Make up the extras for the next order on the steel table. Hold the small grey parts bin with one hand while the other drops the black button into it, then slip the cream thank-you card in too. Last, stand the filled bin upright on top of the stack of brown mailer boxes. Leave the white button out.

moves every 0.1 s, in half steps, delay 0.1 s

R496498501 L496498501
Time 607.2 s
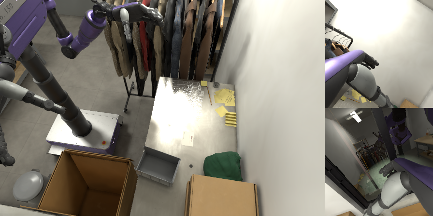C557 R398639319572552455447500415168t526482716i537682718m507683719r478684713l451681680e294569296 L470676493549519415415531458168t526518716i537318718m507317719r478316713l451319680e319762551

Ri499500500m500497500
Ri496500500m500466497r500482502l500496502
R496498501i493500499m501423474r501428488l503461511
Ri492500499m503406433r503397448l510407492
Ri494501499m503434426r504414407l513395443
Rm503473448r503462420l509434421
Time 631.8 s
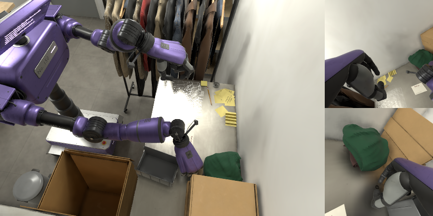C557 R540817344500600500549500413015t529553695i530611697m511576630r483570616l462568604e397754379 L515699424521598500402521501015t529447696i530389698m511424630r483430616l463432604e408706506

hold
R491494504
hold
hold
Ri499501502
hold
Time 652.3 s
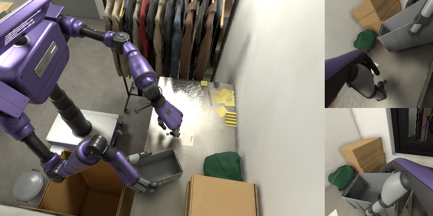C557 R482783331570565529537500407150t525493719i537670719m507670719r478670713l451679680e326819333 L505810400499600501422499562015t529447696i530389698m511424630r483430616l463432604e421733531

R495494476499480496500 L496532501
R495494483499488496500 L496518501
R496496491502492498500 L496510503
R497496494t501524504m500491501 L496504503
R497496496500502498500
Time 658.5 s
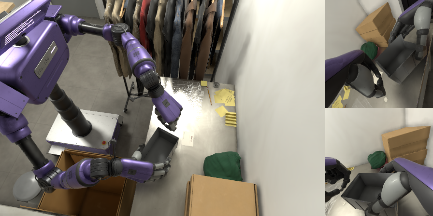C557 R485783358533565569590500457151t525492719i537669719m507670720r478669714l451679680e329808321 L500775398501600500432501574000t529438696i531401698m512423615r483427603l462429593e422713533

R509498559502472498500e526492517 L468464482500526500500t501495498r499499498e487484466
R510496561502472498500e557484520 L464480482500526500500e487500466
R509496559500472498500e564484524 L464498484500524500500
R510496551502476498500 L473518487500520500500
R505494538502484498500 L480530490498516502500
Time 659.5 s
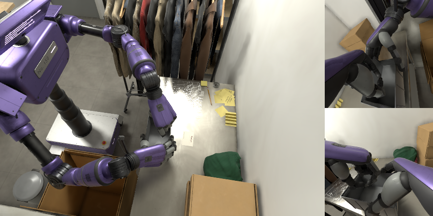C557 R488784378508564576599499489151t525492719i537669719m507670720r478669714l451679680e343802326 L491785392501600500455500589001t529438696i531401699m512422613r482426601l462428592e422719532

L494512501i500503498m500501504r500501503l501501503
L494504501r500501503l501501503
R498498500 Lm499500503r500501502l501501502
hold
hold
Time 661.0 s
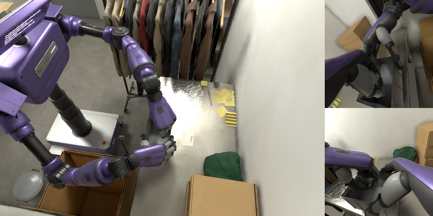C557 R488783378509564576599499489151t525492719i537669719m507670720r478669714l451679680e343803326 L491788392500600500455500589000t528438696i531401698m511423618r482428605l462430595e422720532

Lt500502500i500498500l500500501
Lt500503500i500497500l501500500
Lt500506500i499492500m500500502r500501502l501500501
Li499492500m500500504r500502505l501502504
Lr500501508l501502506
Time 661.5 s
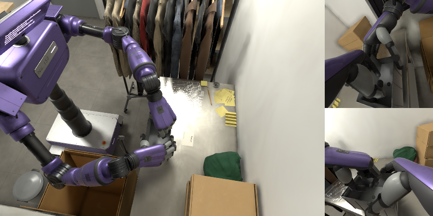C557 R488783378509564576599499489151t525492719i537669719m507670720r478669714l451679680e343803326 L491788392500600500455500589007t528443696i531395698m511423619r482428606l462430596e422720532

Lt501501500m500500504r500501507
Lm500500504r500500504l501500503
Lm500500504r500500503l501500503
L496494501m500500504
L496490501m500500504
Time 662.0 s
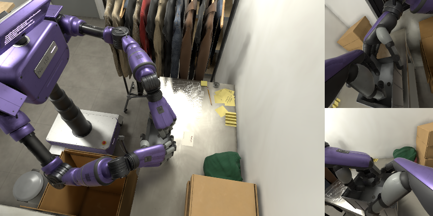C557 R488783378509564576599499489151t525492719i537669719m507670720r478669714l451679680e343803326 L491787392500600500455500589011t529445696i530391698m511424626r483430615l463432604e422720532

L496476503e491496473
L496458503m500500502e490484469
R495494497 L502440502
R496494491500502500500 L508432500498496498500m500500501
R494496479500508500500 L523440502493492495500t500508499i499492499
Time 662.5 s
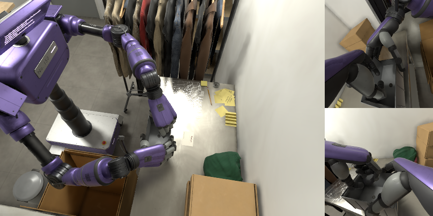C557 R488783377509564576599499488151t525492719i537669719m507670720r478669714l451679680e343802325 L492776392501600499454501589011t529445696i530391698m511424629r482429616l463432604e421714531

R492496467502514500500 L541456502490486492500t498513505i496484510
R491496451502522500500 L558474503488482490500t498518517i497483520
R490494437502528500500 L569494499486478489500t497519520i498487517
R488496427500530502500 L577506499483476485500t498515515e497524484
R488494425500530502500 L581512499481474483500t499507506i499494503
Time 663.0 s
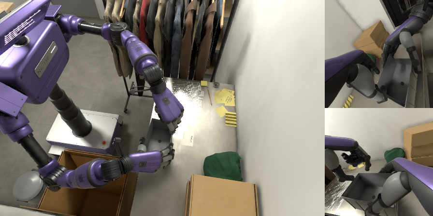C557 R487783362526564572594500466151t525492719i537669719m507670720r478669714l451679680e332806321 L509771391509599490440514579046t526469717i527370718m511424630r482429616l463432604e421713531

R488494425500530502500 L580510501480474481500
R488496425500530500500 L571514500482476483500t502500499i500497501
R489496423500530500500 L567522499482476483500t500500499
R490496425500530502500 L565536498484476481500
R490496427500530502500 L559554499486478480500
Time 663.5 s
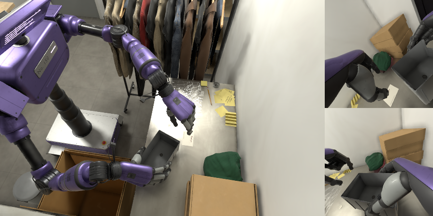C557 R485783343545564562581500441151t525492719i537669719m507670720r478669714l451679680e323809318 L529775390522596480428530562050t527471718i526365719m511424630r482429616l463432604e421719529

R490496429500530502500 L555568498488480482500t500501500e476562441
R489496435500528500500 L546578497491482483500e469568433
R492496447500522500500t501525504i498479503m501492501r500496501 L536580497491486483500e468574429
R495496464500514502500 L525574501493488485500
R497496476500510502500 L515564505496490489500
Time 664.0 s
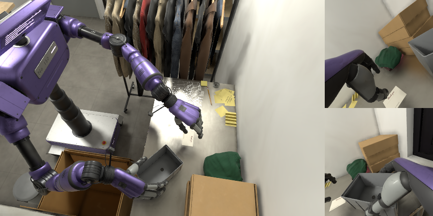C557 R484782324560564548562501421151t525493719i536669720m507670720r477670714l451679680e320811319 L545795388536590477423543547050t526471717i526365719m511424630r482429616l463432604e416731519

R497496486500506500500i499478502r500497500 L505552505497492493500
L494538503
L489522506
L485512507
hold
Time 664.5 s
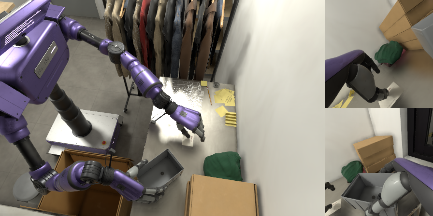C557 R484782322561564546560501420151t525492719i536669720m507670720r477670714l451679680e320811319 L548805388539589476423546544050t526471717i526365719m511424630r482429616l463432604e413738514

L485500507
hold
hold
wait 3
L483498509
L483502509
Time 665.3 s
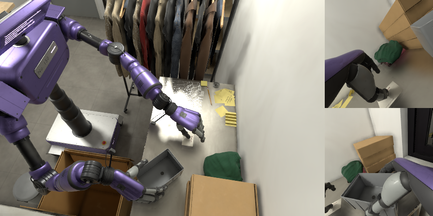C557 R484782322561564546560501420151t525492719i536669720m507670720r477670714l451679680e320811319 L548805388540589477423546544050t526471717i526365719m511424630r482429616l463432604e413738514

L485504509
L485504507
L485504507
Lt500502501
hold
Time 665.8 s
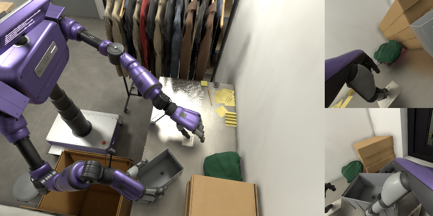C557 R484782322561564546560501420151t525492719i536669720m507670720r477670714l451679680e320811319 L548806388539589477423545544048t526469717i526365719m511424630r482429616l463432604e413738513

L485504509500500498500t500503501
Lt500504500
L485504507
L478504504t500506500
L470504502t500506501
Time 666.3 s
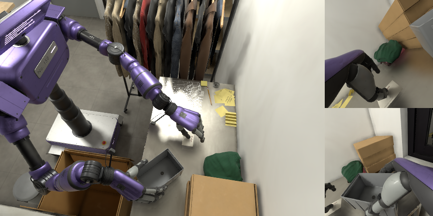C557 R484782322561564546560501420151t525492719i536669720m507670720r477670714l451679680e320811319 L547806387540589477423546544047t526468717i526365719m511424630r482429616l463432604e413738514

L455506499
L440508493500500498500t501507501
L427508490t501508501
L418510485
L413512484t501508501
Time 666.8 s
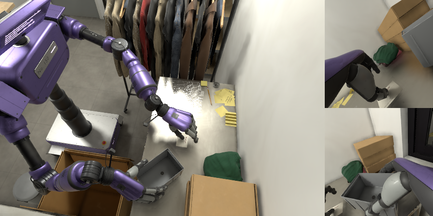C557 R484782322561564546560501420151t525492719i536669720m507670720r477670714l451679680e320811319 L531805385543587476424549542049t526470718i526365719m511424630r482429616l463432604e419739527

L409514485
L411516484
L413516484t501508500
L417516483t501509500
L417514483503502504500t501510500
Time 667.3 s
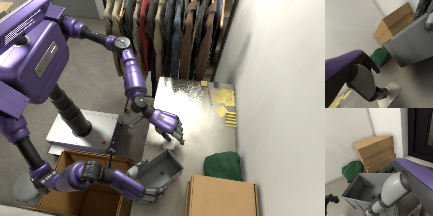C557 R484782322561564546560501420151t525492719i536669720m507670720r477670714l451679680e320811319 L512806382542587476424549543047t526468717i526365719m511424630r482429616l463432604e420743533

L413512482t501512500
L409512483t501512501
L411514483t501512501
L419512483
L430512487t501513501
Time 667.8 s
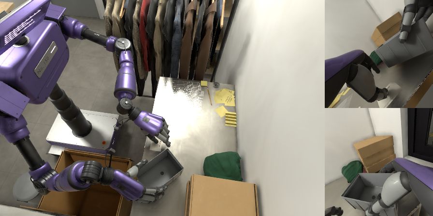C557 R484782322561564546560501420151t525492719i536669720m507670720r477670714l451679680e320811319 L489806378542588476424548543049t526470717i526365719m511424630r482429616l463432604e420747534

L441512489
L458512492t501513501
L472510493
hold
Lt502513501
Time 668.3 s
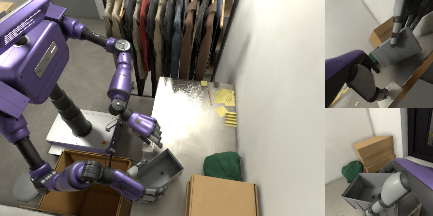C557 R484782322561564546560501420151t525492719i536669720m507670720r477670714l451679680e320811319 L481805377541588477423547544051t527472718i526365719m511424630r482429616l463432604e419748532

Lt501512501
L496512501
hold
L496506501t500511501
L494500501t500503501i500504500
